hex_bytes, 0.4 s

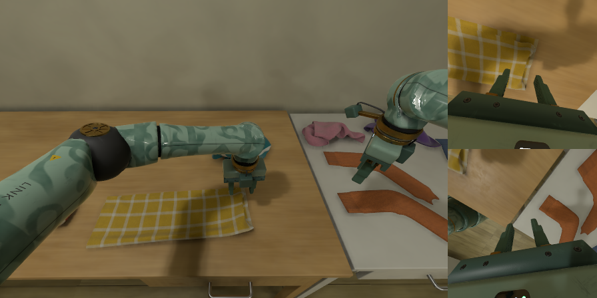R 334 377 296, 0 100 0, 65 0 76, 36. L 53 512 335, 0 100 0, 100 0 7, 51. Base. Head 0 45. Camera 1408, 0 71 71, 100 0 0

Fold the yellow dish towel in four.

800800800800800800AC5806861A3083980580289E800800800800800
